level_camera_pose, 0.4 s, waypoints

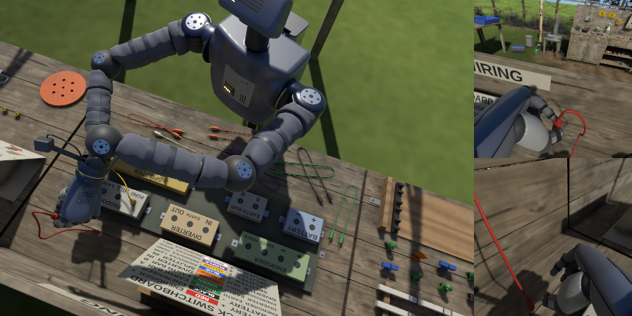R -439 976 236, 15 75 -65, -98 3 -18, 17, tips 15 25 124, 15 69 125, 6 44 74, -10 40 66, -22 39 59. L -352 682 158, -66 74 -12, -18 0 98, 3, tips 15 -34 124, 16 -59 126, 6 -45 63, -10 -43 56, -22 -42 51. Base. Camera 1081, 8 90 43, 100 -9 0
R390744309515575435402503482017t500500500i500500500m500500500r500500500l500500500 L412671289434574488482500598003t500500500i500500500m500500500r500500500l500500500 B500500500

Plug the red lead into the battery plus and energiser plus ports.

R399761299525577441403518483017t500500499i500499500 L412671289434574488482500598000t501488497i502511496r500501501l501500500
